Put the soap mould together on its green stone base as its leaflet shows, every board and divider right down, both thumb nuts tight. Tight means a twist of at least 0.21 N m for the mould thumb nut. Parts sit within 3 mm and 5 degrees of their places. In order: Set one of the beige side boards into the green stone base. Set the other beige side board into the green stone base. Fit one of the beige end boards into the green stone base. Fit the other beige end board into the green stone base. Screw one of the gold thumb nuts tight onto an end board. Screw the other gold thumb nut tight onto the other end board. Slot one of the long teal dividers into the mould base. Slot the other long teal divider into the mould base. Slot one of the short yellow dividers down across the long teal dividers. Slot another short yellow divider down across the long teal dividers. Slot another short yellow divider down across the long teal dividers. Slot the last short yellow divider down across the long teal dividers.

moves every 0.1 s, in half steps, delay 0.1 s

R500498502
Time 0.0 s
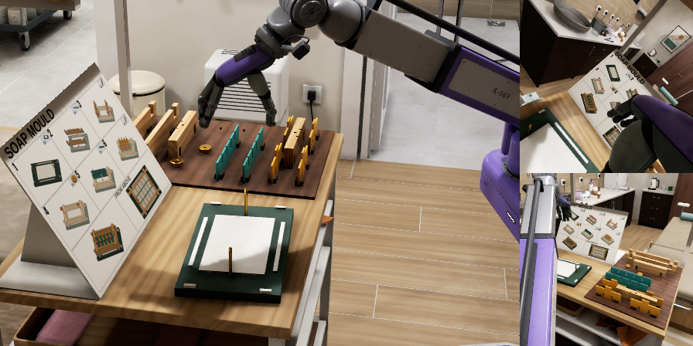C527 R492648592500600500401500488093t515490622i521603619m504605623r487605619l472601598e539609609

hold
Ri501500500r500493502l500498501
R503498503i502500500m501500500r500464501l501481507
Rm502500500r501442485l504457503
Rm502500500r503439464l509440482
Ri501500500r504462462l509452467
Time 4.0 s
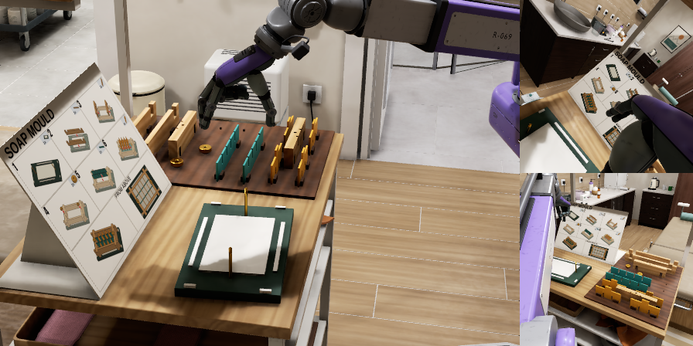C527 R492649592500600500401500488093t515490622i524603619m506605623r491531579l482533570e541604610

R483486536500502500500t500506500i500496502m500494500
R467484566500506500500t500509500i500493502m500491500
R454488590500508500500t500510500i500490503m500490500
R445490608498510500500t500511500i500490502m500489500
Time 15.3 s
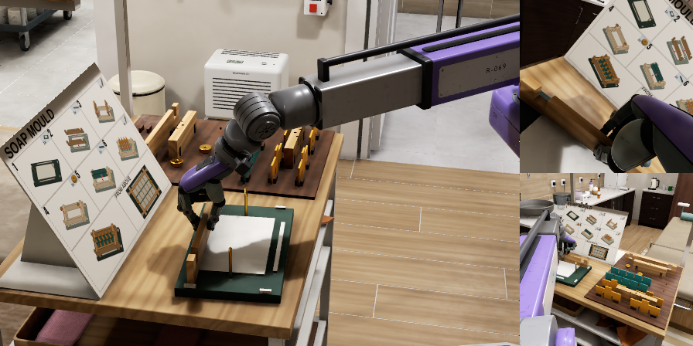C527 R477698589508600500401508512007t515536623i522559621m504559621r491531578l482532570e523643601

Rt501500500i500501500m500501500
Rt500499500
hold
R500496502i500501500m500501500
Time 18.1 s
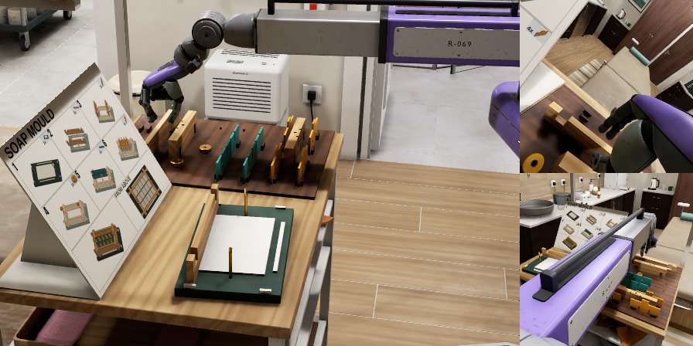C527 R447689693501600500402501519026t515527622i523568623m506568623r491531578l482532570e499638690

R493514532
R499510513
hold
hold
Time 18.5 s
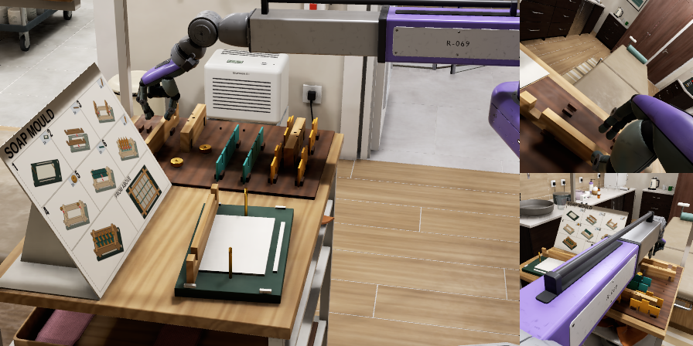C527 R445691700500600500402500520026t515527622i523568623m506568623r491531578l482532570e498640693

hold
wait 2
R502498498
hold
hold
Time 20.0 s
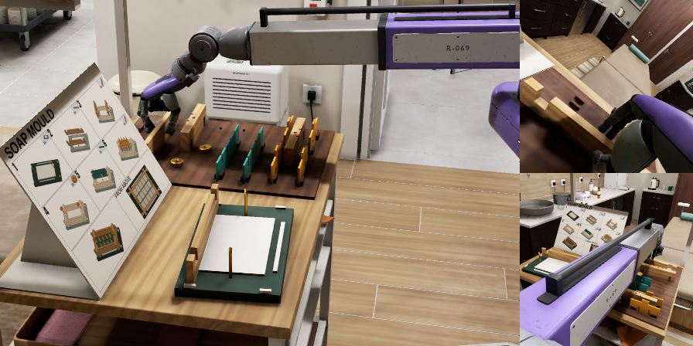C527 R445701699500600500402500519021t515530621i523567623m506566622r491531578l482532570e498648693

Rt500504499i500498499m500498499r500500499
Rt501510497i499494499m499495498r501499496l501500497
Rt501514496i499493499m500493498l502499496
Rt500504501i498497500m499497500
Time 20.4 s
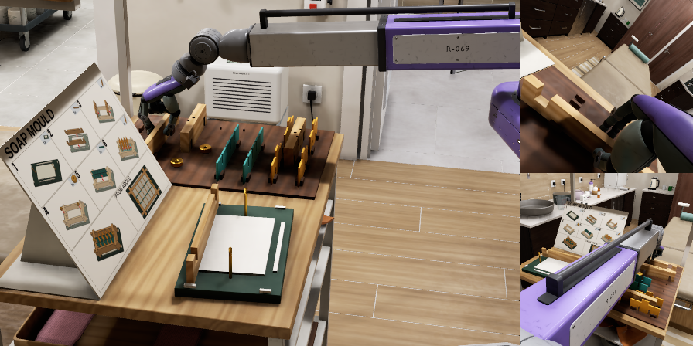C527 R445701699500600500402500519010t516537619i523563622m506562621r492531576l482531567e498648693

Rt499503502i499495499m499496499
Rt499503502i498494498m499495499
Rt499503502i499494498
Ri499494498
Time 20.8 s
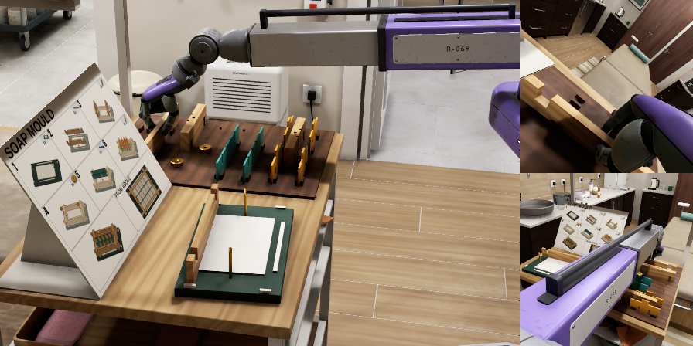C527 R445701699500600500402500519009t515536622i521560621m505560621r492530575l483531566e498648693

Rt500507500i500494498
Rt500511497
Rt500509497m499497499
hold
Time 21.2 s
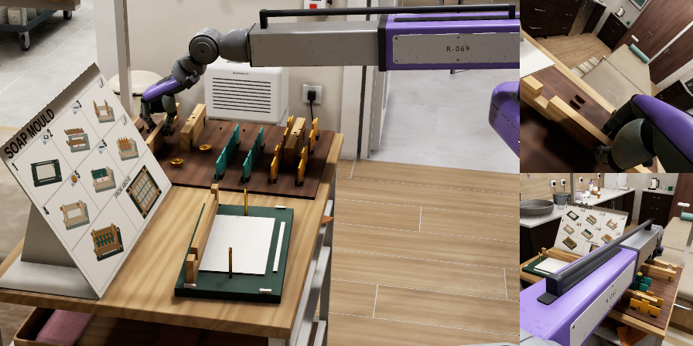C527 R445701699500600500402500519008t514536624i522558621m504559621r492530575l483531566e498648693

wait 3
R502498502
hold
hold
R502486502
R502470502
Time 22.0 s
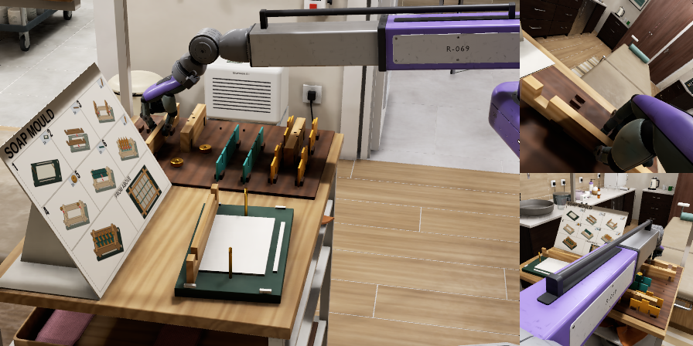C527 R445700699500600500402500519008t514535624i522558621m504559621r492530575l483531566e498647693

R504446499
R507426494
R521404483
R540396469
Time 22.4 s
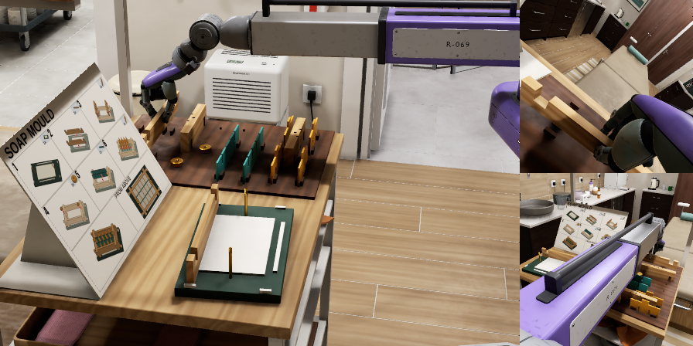C527 R446688698500600500402500519008t514535624i521558621m504559621r492530575l483531566e499637692

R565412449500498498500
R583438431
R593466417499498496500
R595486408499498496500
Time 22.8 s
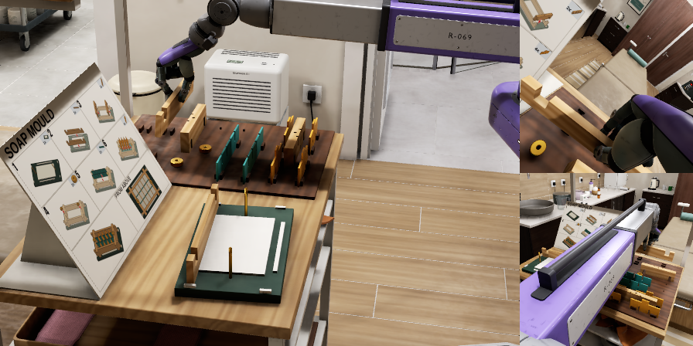C527 R463675684501600500402501518008t514535624i521558620m504559621r492530575l483531566e513626681

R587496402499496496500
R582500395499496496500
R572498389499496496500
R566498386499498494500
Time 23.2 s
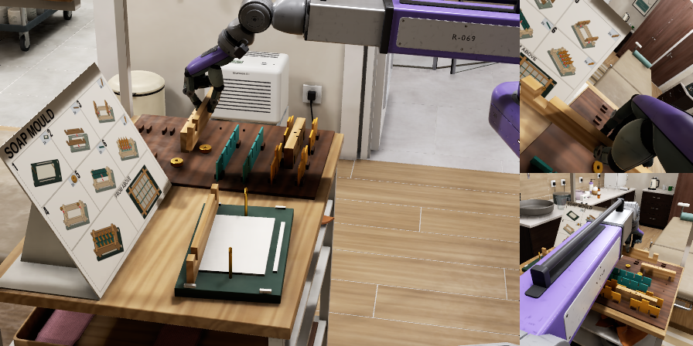C527 R476675667503600500401503516008t514535624i521558620m504559621r492530575l483531566e528625665

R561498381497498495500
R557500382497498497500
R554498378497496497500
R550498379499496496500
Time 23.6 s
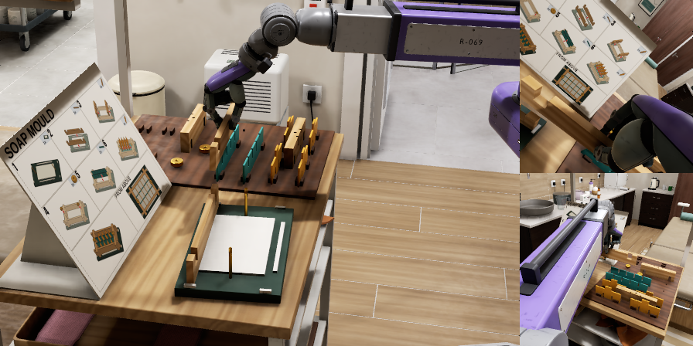C527 R488675641506600499401506514008t514535624i521558620m504559621r492530575l483531566e538625647

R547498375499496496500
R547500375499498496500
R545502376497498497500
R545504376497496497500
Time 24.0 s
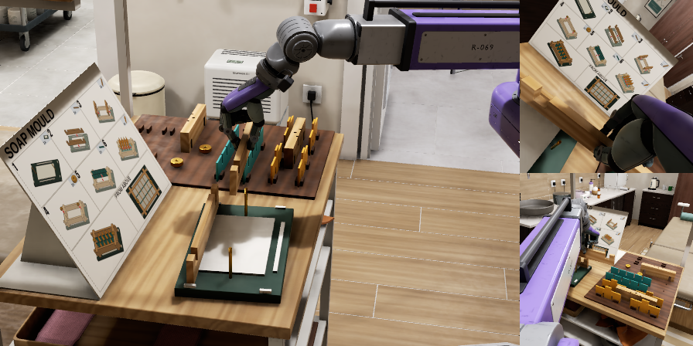C527 R497675618508600499401508513008t514535624i521558620m504559621r492530575l483531566e544625628

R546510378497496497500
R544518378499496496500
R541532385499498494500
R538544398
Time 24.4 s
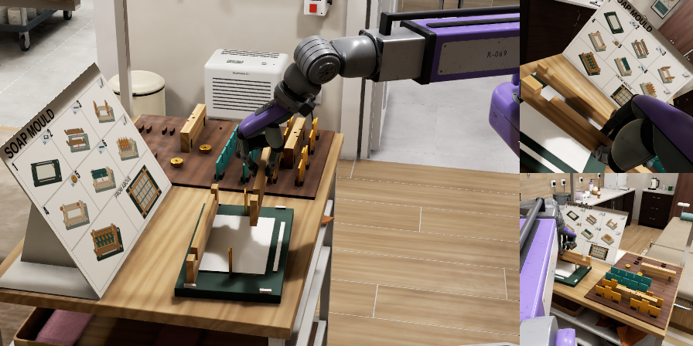C527 R504679597510600500401510511008t514535624i521558620m504559621r492530575l483531566e550627610

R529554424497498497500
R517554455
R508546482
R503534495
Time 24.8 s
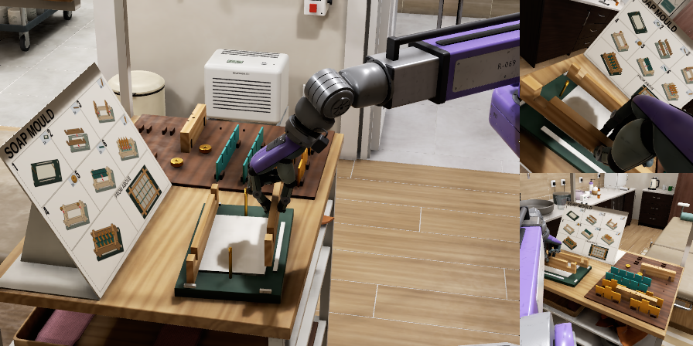C527 R509690586511599499401511510008t514535624i521558620m504559621r492530575l483531566e552635601

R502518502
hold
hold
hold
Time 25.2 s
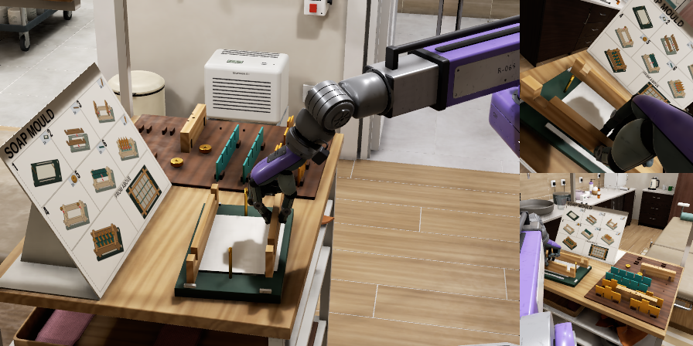C527 R509692586511599499401511510008t514535624i521558620m504559621r492530575l483531566e552638601

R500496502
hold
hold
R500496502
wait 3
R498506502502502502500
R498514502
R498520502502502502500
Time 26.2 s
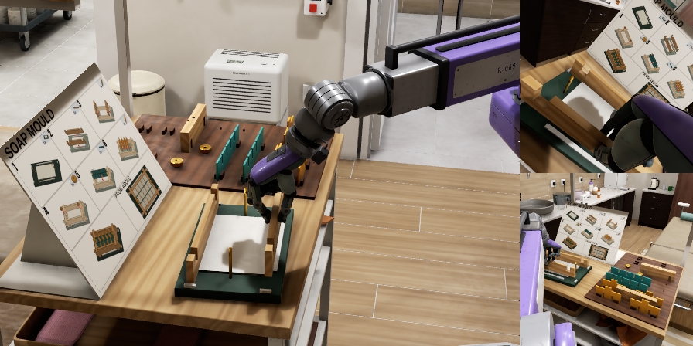C527 R508693586511599500401511511008t514535624i521558620m504559621r492530575l483531566e552639600

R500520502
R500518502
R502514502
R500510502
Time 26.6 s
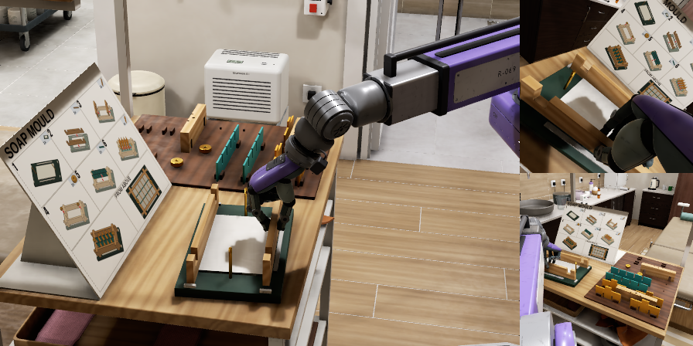C527 R508697586510599500401510511008t514535624i521558620m504559621r492530575l483531566e552642600

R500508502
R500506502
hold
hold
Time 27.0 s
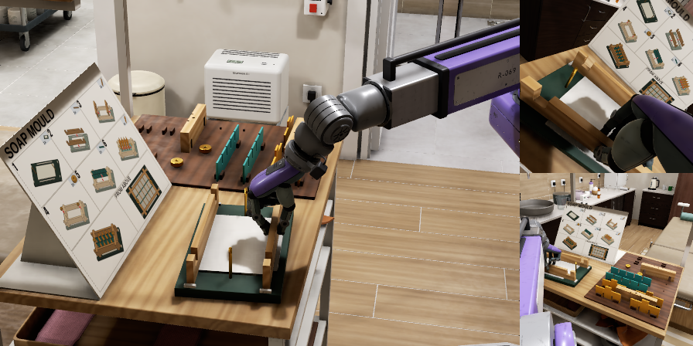C527 R508698586510599500401510511008t514535624i521558620m504558621r492530575l483531566e552643600

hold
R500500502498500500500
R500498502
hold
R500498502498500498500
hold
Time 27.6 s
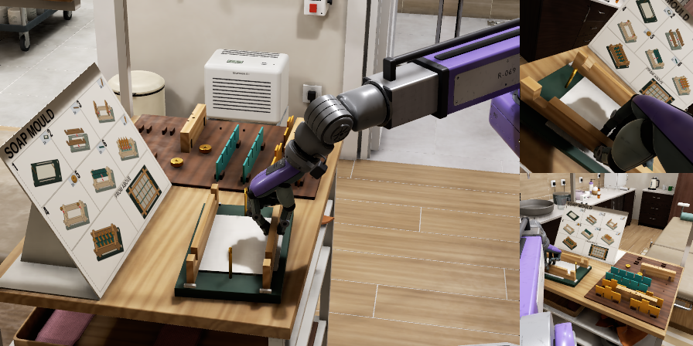C527 R508698586510599499401510511008t514535624i521558620m504558621r492530575l483531566e552643600

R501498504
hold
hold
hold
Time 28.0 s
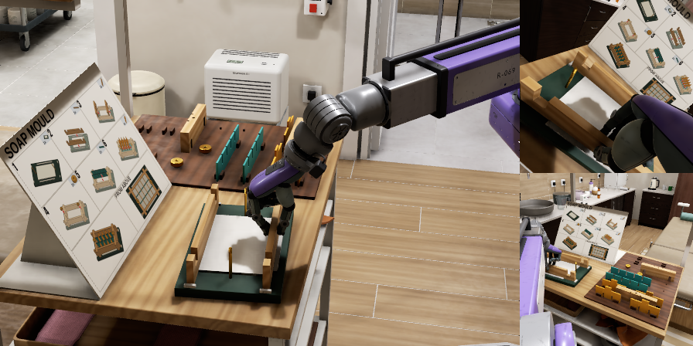C527 R508698586511599499401511511008t514535624i521558620m504558621r492530575l483531566e552643601

R500500502
R500502502
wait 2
Rt500502499i500498499m500499499
Rt499500500i500501500m500501500
Rt500499500
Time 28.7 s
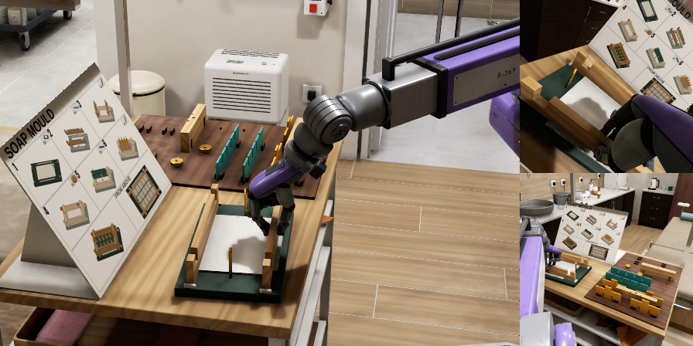C527 R508698586511599499401511511009t514534624i522558620m504559621r492530575l483531566e552643601

hold
Rt500499500i500501500m500501500
Ri500502500m500502500
Rt500496499i500506501m500505500r500500501
Rt501491498i501513502m501510501l500501502
Rt501489498i501516502m501512501r499501502
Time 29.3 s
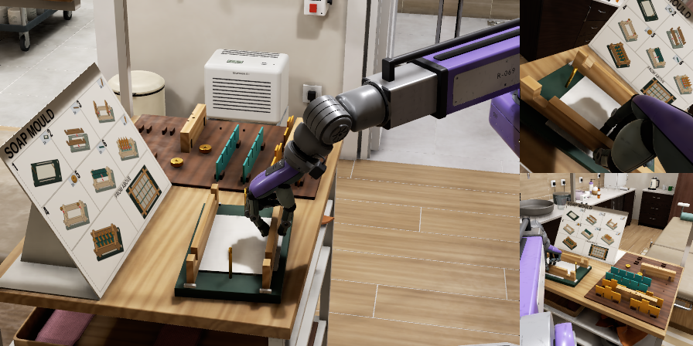C527 R508699586511599499401511511025t514528623i522568622m504567622r492530576l483531567e552643601

Rt501493499i502513502m502508502l499500503
Ri501507501r500501501l499501502
Ri501502500m501500501r500500501l500501502
Ri500499500l500501502
Ri500498500
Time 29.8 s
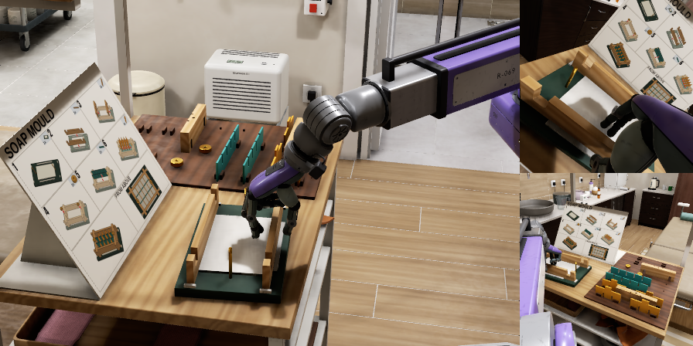C527 R508699586511599499401511511037t515522622i523577623m506572623r491531578l482532570e552643601

R500496502i500498500
Ri500498500
R500488502i500497500
R502476502i500497500
R501462512i500497500
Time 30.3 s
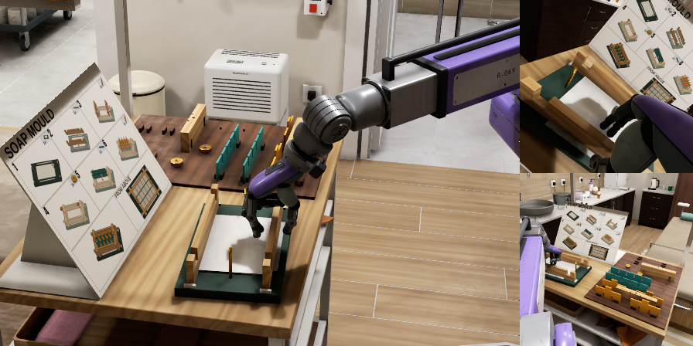C527 R508697586511599499401511511036t515522622i523574623m506572623r491531578l482532570e552642601

R500452529
R496454560
R493462593498502502500
R491476621
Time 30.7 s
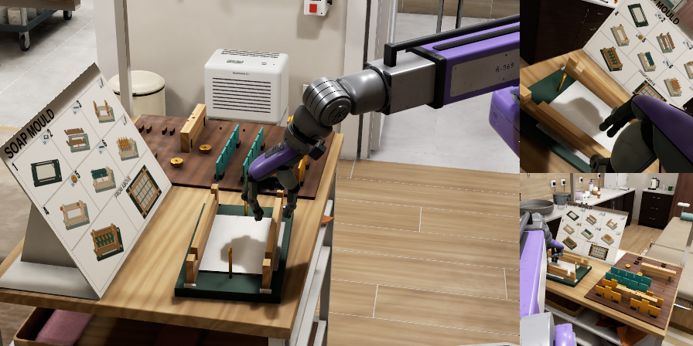C527 R507689595511599498401511512035t515522622i523572623m506572623r491531578l482532570e552635609

R492484635501504504500
R492490635
R492492637503502503500
R492494635503502503500
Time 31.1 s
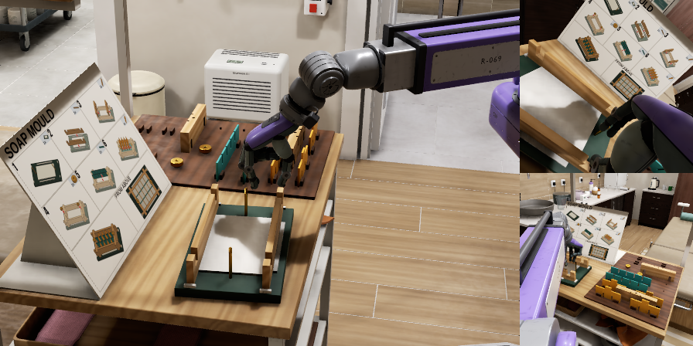C527 R505687617509600498401509513035t515522622i523572623m506572623r491531578l482532570e552634630

R494494636
R496496636501504504500
R496498636
R498500635501502504500
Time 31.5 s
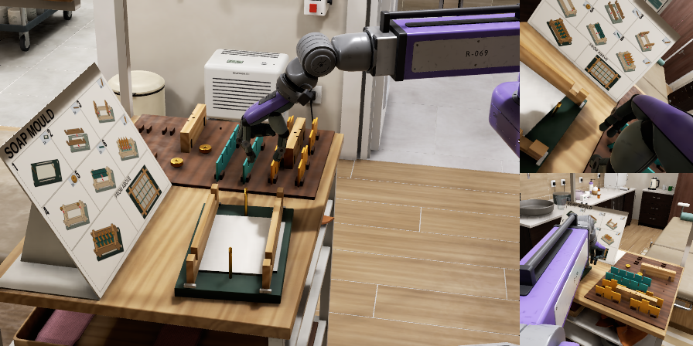C527 R504686643507600498401507515035t515522622i523572623m506572623r491531578l482532570e553634650

R498498635503502503500
R500498635503504503500
R500498637503504503500
R502500636
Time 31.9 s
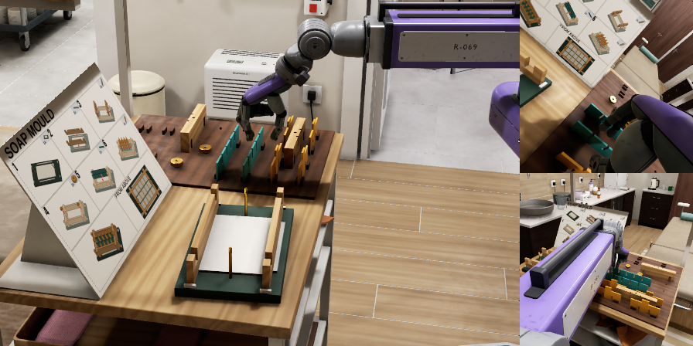C527 R503686668505600498401505516035t515522622i523572623m506572623r491531578l482532570e554634670

R502500636503502503500
R504500634
R504500634503504503500
R506502634
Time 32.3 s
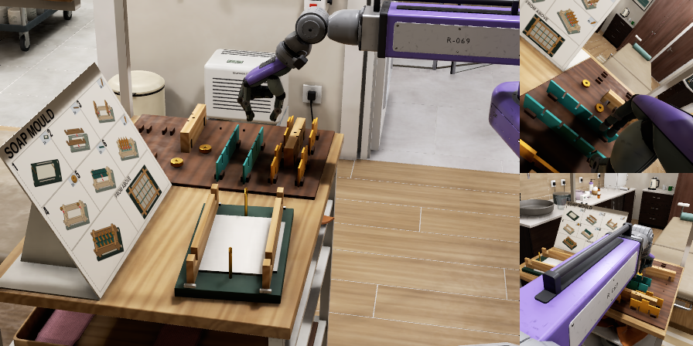C527 R503686697503600499402503518035t515522622i523572623m506572623r491531578l482532570e554635690

R506502636501502504500
R507504631501502504500
R509506627
R508508607502504502500
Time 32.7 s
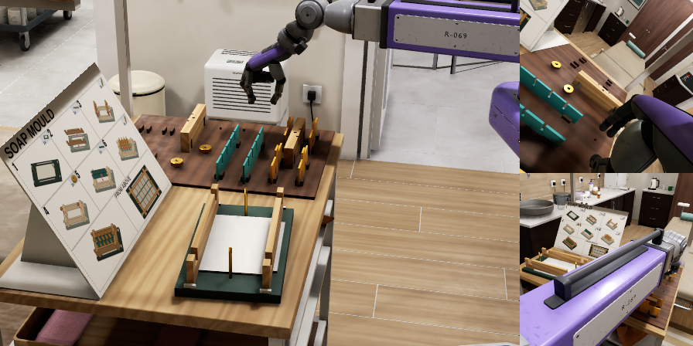C527 R504687719501600499402501519035t515522622i523572623m506572623r491531578l482532570e554636710

R506512578502502502500
R504510548
hold
R501500506
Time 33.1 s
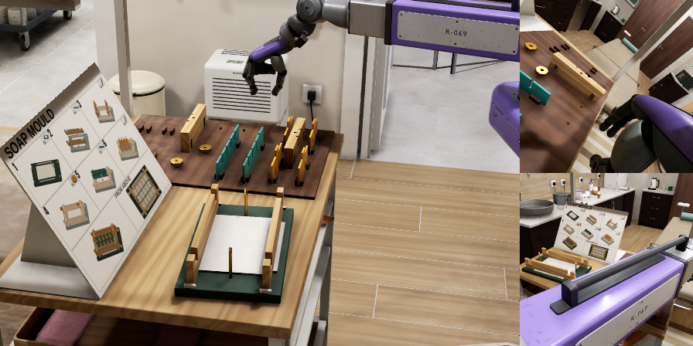C527 R505689733500600499402500520035t515522622i523572623m506572623r491531578l482532570e554638719

hold
hold
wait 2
R502500498
hold
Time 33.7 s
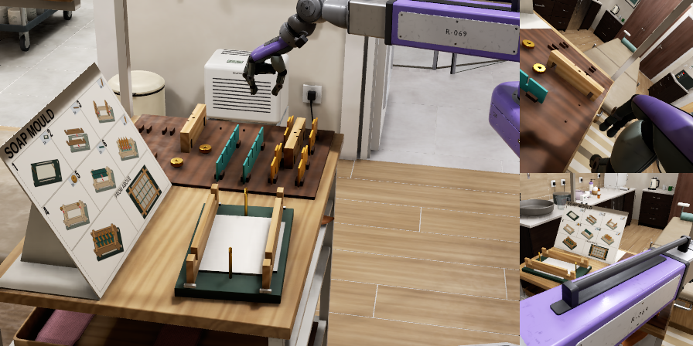C527 R505689733500600500402500520035t515522622i523572623m506572623r491531578l482532570e554638719

hold
hold
hold
B499507500
B496520500
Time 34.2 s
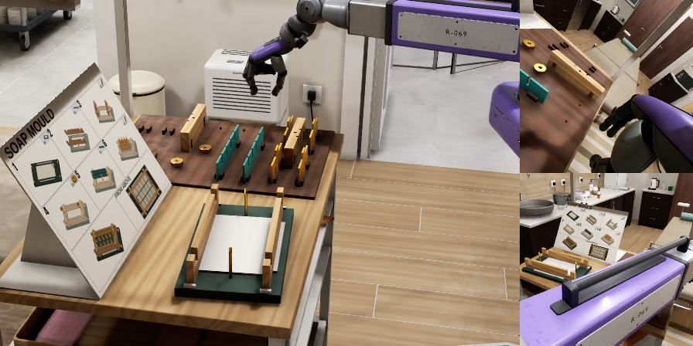C527 R505689733500600500402500520035t515522622i523572623m506572623r491531578l482532570e555638718

B493536500
B490547500
R503496495 B489556500
B488561500
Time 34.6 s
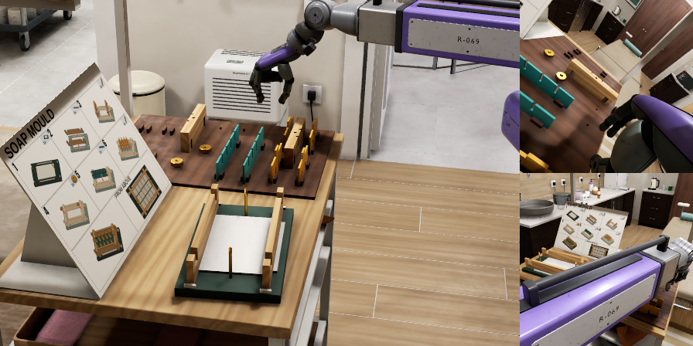C527 R510689715500600500402500520035t515522622i523572623m506572623r491531578l482532570e560638701

B488562499
B488559499
B489553500
B491542500
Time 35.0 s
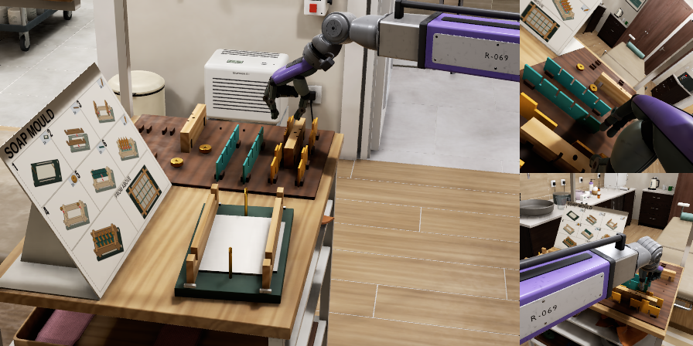C527 R518689692500600500402500520035t515522622i523572623m506572623r491531578l482532570e568638678

B494529500
B497514500
hold
hold
